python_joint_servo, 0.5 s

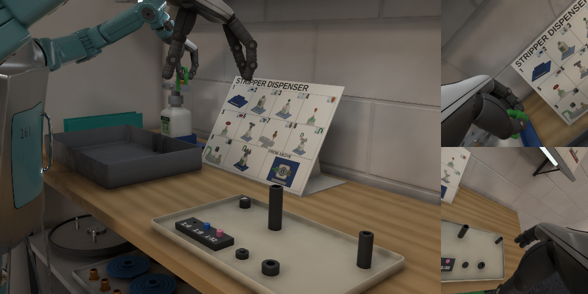R joints 119 60 -71 112 82 -96 50, 502 -281 334, 0 0 -100, 100 0 0, 96, tips 15 -12 123, 21 106 124, 4 106 125. L joints 119 78 -82 112 69 -96 61, 492 446 272, 0 0 -100, -83 -55 0, 10, tips 15 -32 124, 24 -58 125, 6 -58 125. Torso joints 230. Base. Camera 449 -960 381, 10 97 -23, 99 -11 1
right.servo_j([2.080, 1.055, -1.239, 1.959, 1.437, -1.668, 0.870])
right.gripper.move(0.096)
right.move_thumb(0.015, -0.012, 0.123)
right.move_index(0.021, 0.106, 0.124)
right.move_middle(0.004, 0.106, 0.125)
left.servo_j([2.074, 1.368, -1.436, 1.954, 1.197, -1.674, 1.072])
left.gripper.move(0.010)
left.move_thumb(0.015, -0.032, 0.124)
left.move_index(0.024, -0.058, 0.125)
left.move_middle(0.006, -0.058, 0.125)
torso.move(0.230)
base.move(0.000, 0.000, 0.000)

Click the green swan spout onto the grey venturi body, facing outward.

left.servo_j([2.093, 1.515, -1.338, 1.691, 1.223, -1.624, 0.643])
left.gripper.move(0.000)
left.move_thumb(0.017, -0.050, 0.118)
left.move_index(0.023, -0.050, 0.121)
left.move_middle(0.006, -0.050, 0.121)
